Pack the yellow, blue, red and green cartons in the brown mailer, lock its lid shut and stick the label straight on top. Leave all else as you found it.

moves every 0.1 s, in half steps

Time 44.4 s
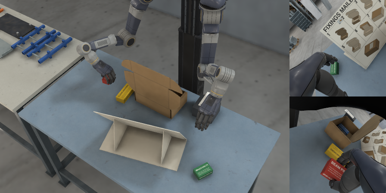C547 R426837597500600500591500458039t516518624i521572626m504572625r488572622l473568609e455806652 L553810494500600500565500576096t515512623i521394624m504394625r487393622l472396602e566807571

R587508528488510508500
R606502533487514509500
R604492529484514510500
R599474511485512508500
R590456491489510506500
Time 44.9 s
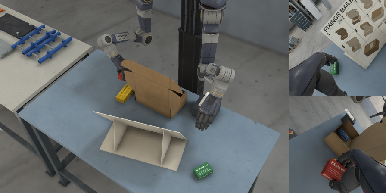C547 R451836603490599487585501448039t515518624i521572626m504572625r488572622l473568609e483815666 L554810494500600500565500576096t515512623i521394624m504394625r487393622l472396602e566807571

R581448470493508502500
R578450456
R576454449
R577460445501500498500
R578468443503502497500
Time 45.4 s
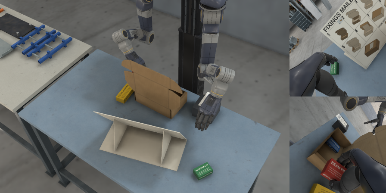C547 R473823590489598485583501445039t515518624i521572626m504572625r488572622l473568609e482815665 L553810494500600500565500576096t515512623i521394624m504394625r487393622l472396602e565807570

R581474443504500495500
R582484442505500494500
R584494440505500494500
R584504443505500494500
R584514446507500492500
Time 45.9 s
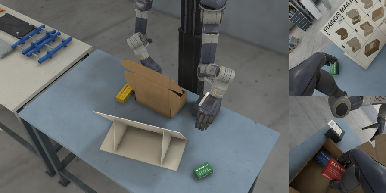C547 R496820573493599491583501445039t515518624i521572626m504572625r488572622l473568609e473812652 L553811494500600500565500576096t515512623i521394624m504394625r487393622l472396602e565807571

R583528450508500494500
R576544458508500494500
R550566472
R525584487501500496500
R507586498
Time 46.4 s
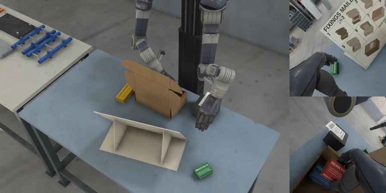C547 R513835563498600497583500445039t515518624i521572626m504572625r488572622l473568609e474811646 L554811494500600500565500576096t515512623i521394624m504394625r487393622l472396602e565807571

R500574503
R497556503
R497538503
R497518503
hold
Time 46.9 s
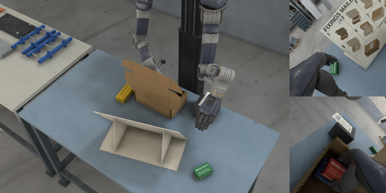C547 R513849563498600497583500445039t515518624i521572626m504572625r488572622l473568609e476812650 L553811494500600500565500576096t515512623i521394624m504394625r487393622l472396602e566807571

hold
hold
hold
hold
R499500502
hold
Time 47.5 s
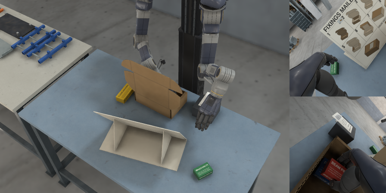C547 R513849563498600497583500445039t515518624i521572626m504572625r487572622l473568609e476812651 L553811494500600500565500576096t515512623i521394624m504394625r487393622l472396602e565807570

R497498503
hold
hold
R500500503t501526494i499485497m500492498r500496499
Rt500509499i500495499m500497499r500499500
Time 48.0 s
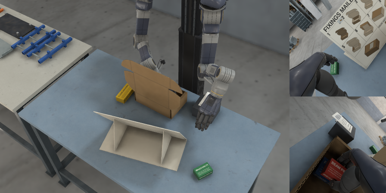C547 R513849563498600497583500445039t515518624i521572626m504572625r487572622l473568609e476812651 L553811494500600500565500576096t515512623i521394624m504394625r487393622l472396602e565807570

Rt500499500i500501500m500501500r500501500l500501500
Rt500498500i500502500m500502500r500502500l500503500
R500498503t500497500i500503500m500503500r500504500l500504500
Rt500497500i500504500m500504500r500505500l500505500
Rt500491500i500510500m500510500r500511500l500515500
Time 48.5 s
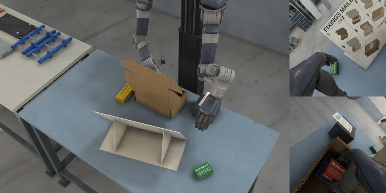C547 R513849563498600497583500445048t515513625i521577626m504576625r487577622l473573609e476812651 L553811494500600500565500576096t515512623i521394624m504394625r487393622l472396602e565807570

Rt500494500m500508500l500514500
Rt500497500
hold
Rl500501500
Rt500501500
R500498503
R500488503i500499500
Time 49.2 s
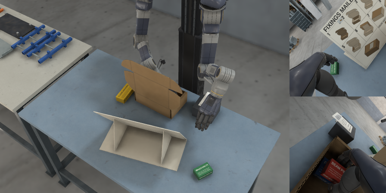C547 R513848564498600497583500445059t515510625i521584626m504583625r487585622l473586609e476812651 L553811494500600500565500576096t515512623i521394624m504394625r487393622l472396602e565807570

R500472503
R499442502
R499418507
R495412527497498500500
R485422551493498499500
